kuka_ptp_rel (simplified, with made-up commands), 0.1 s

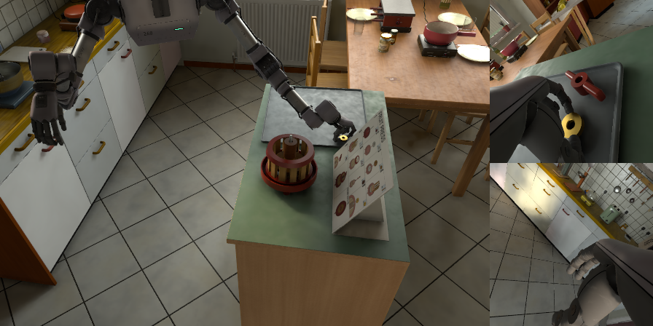R joints 24 36 124 31 -107 26, 500 -401 1168, 0 0 -100, 99 -17 0, 60, tips 15 9 125, 24 84 126, 5 84 125, -14 84 121, -36 84 110. L joints 21 30 40 -12 -67 99, 398 684 803, 0 3 -100, 29 -96 -3, 18, tips 15 -23 108, 23 -68 109, 5 -43 70, -11 -40 62, -27 -38 57. Torso joints 784. Base. Camera 1613 -79 1929, -72 18 -67, 27 96 -3

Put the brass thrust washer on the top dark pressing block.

R: GRIP(59.7)
L: GRIP(3.4)
L: SET_middle({middle_x 0.0, middle_y 0.0, middle_z -1.7})
L: SET_ring({ring_x 0.0, ring_y 0.0, ring_z -1.3})
